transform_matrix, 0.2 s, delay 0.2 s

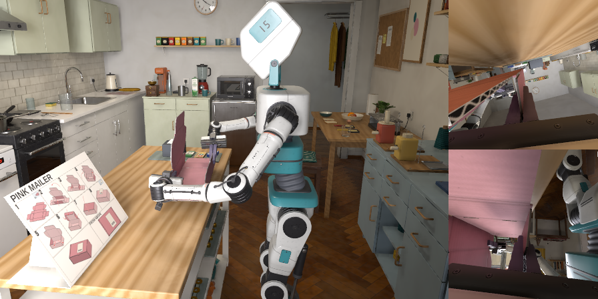R 349 -108 105, -5 90 -43, -100 -1 9, 3. L 497 99 108, 2 -100 -10, 100 1 9, 2. Base. Camera 163 1542 640, 8 -96 -28, -100 -8 0
right matrix: -0.076 -0.996 -0.049 0.349 -0.428 -0.012 0.904 -0.108 -0.901 0.090 -0.425 0.105; gripper: 0.003
left matrix: 0.091 0.996 0.017 0.497 0.097 0.008 -0.995 0.099 -0.991 0.092 -0.096 0.108; gripper: 0.002
base: 0.000 0.000 0.000

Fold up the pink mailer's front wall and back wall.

right matrix: -0.551 -0.794 -0.257 0.384 -0.419 -0.003 0.908 -0.108 -0.722 0.608 -0.331 0.097; gripper: 0.000
left matrix: 0.606 0.794 0.054 0.486 0.089 0.000 -0.996 0.100 -0.791 0.608 -0.070 0.099; gripper: 0.000
